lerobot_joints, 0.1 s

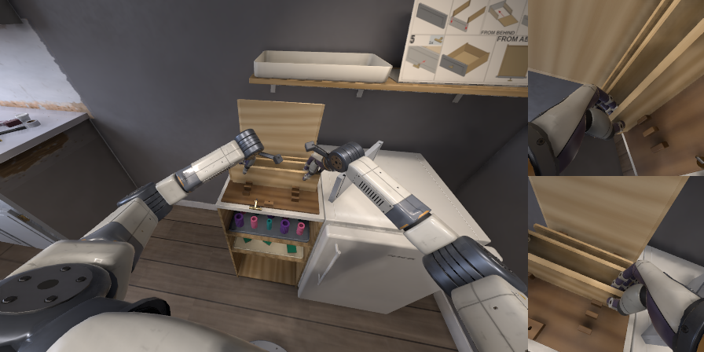R joints 65 10 -64 70 50 -59 48, 676 75 93, -8 36 -93, 98 22 0, 11, tips 15 31 125, 21 56 126, 4 58 125, -13 56 122, -28 55 110. L joints 50 39 -46 97 21 -95 39, 623 310 92, -7 31 -95, -98 -21 0, 10, tips 15 -32 124, 21 -57 126, 4 -58 125, -12 -58 122, -27 -55 109. Torso joints 709. Base. Head 22 43. Camera 127 31 576, 68 27 -68, 37 -93 0
{"right_j1.pos": 65.0, "right_j2.pos": 10.3, "right_j3.pos": -63.7, "right_j4.pos": 69.8, "right_j5.pos": 49.6, "right_j6.pos": -58.5, "right_j7.pos": 47.7, "right_grip.pos": 11, "right_thumb_x.pos": 14.8, "right_thumb_y.pos": 31.4, "right_thumb_z.pos": 125.1, "right_index_x.pos": 21.0, "right_index_y.pos": 55.8, "right_index_z.pos": 125.9, "right_middle_x.pos": 3.9, "right_middle_y.pos": 57.9, "right_middle_z.pos": 125.0, "right_ring_x.pos": -12.6, "right_ring_y.pos": 56.5, "right_ring_z.pos": 121.8, "right_little_x.pos": -28.2, "right_little_y.pos": 55.0, "right_little_z.pos": 109.6, "left_j1.pos": 49.9, "left_j2.pos": 39.3, "left_j3.pos": -45.6, "left_j4.pos": 96.9, "left_j5.pos": 21.2, "left_j6.pos": -94.7, "left_j7.pos": 39.0, "left_grip.pos": 11, "left_thumb_x.pos": 15.2, "left_thumb_y.pos": -32.2, "left_thumb_z.pos": 124.4, "left_index_x.pos": 21.2, "left_index_y.pos": -57.0, "left_index_z.pos": 125.9, "left_middle_x.pos": 3.8, "left_middle_y.pos": -58.4, "left_middle_z.pos": 125.0, "left_ring_x.pos": -12.5, "left_ring_y.pos": -58.2, "left_ring_z.pos": 121.8, "left_little_x.pos": -27.2, "left_little_y.pos": -54.7, "left_little_z.pos": 109.2, "t1.pos": 708.7, "forward.pos": 0.0, "left.pos": 0.0, "turn_left.pos": 0.0, "pan.pos": 21.9, "tilt.pos": 42.9}

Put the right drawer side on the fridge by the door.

{"right_j1.pos": 65.0, "right_j2.pos": 10.3, "right_j3.pos": -63.7, "right_j4.pos": 69.8, "right_j5.pos": 49.5, "right_j6.pos": -58.5, "right_j7.pos": 47.8, "right_grip.pos": 0, "right_thumb_x.pos": 16.8, "right_thumb_y.pos": 51.9, "right_thumb_z.pos": 118.6, "right_index_x.pos": 20.5, "right_index_y.pos": 49.4, "right_index_z.pos": 122.9, "right_middle_x.pos": 3.9, "right_middle_y.pos": 51.2, "right_middle_z.pos": 123.5, "right_ring_x.pos": -12.7, "right_ring_y.pos": 53.8, "right_ring_z.pos": 121.4, "right_little_x.pos": -27.8, "right_little_y.pos": 52.8, "right_little_z.pos": 109.3, "left_j1.pos": 49.9, "left_j2.pos": 39.3, "left_j3.pos": -45.6, "left_j4.pos": 96.9, "left_j5.pos": 21.2, "left_j6.pos": -94.7, "left_j7.pos": 39.0, "left_grip.pos": 0, "left_thumb_x.pos": 15.7, "left_thumb_y.pos": -43.7, "left_thumb_z.pos": 121.4, "left_index_x.pos": 20.7, "left_index_y.pos": -52.0, "left_index_z.pos": 124.0, "left_middle_x.pos": 3.7, "left_middle_y.pos": -54.9, "left_middle_z.pos": 124.6, "left_ring_x.pos": -12.5, "left_ring_y.pos": -56.7, "left_ring_z.pos": 121.2, "left_little_x.pos": -27.2, "left_little_y.pos": -53.2, "left_little_z.pos": 109.1, "t1.pos": 708.7, "forward.pos": 0.1, "left.pos": -0.2, "turn_left.pos": 0.0, "pan.pos": 21.8, "tilt.pos": 42.9}
